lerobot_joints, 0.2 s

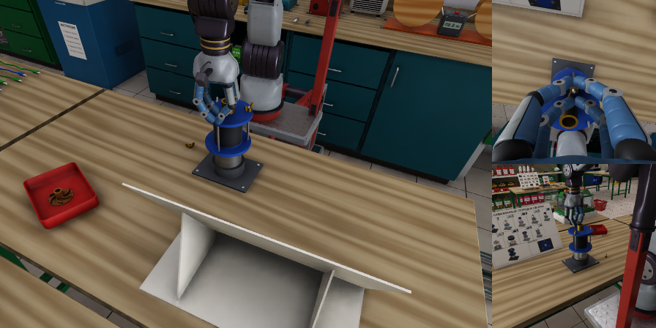R joints -8 4 114 0 62 87, 722 60 219, 0 -1 -100, 19 -98 1, 0, tips 19 -7 147, 18 6 145, -18 7 146, -18 -5 145. Torso joints 329. Base. Camera 1255 375 611, -68 -30 -66, -43 90 3
{"j1.pos": -8.4, "j2.pos": 3.7, "j3.pos": 114.0, "j4.pos": -0.4, "j5.pos": 62.3, "j6.pos": 87.5, "grip.pos": 0, "thumb_x.pos": 18.6, "thumb_y.pos": -7.3, "thumb_z.pos": 146.6, "index_x.pos": 18.4, "index_y.pos": 6.0, "index_z.pos": 145.1, "middle_x.pos": -18.4, "middle_y.pos": 7.4, "middle_z.pos": 145.9, "ring_x.pos": -18.4, "ring_y.pos": -5.3, "ring_z.pos": 145.0, "t1.pos": 328.8, "forward.pos": 0.0, "left.pos": 0.0, "turn_left.pos": 0.0}

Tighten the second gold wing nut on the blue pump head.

{"j1.pos": -8.2, "j2.pos": 3.6, "j3.pos": 114.1, "j4.pos": 0.1, "j5.pos": 62.1, "j6.pos": 117.1, "grip.pos": 0, "thumb_x.pos": 18.6, "thumb_y.pos": -4.7, "thumb_z.pos": 145.2, "index_x.pos": 18.4, "index_y.pos": 4.0, "index_z.pos": 145.0, "middle_x.pos": -18.4, "middle_y.pos": 3.1, "middle_z.pos": 144.2, "ring_x.pos": -18.4, "ring_y.pos": -3.5, "ring_z.pos": 144.2, "t1.pos": 328.7, "forward.pos": -0.1, "left.pos": 0.1, "turn_left.pos": 0.0}
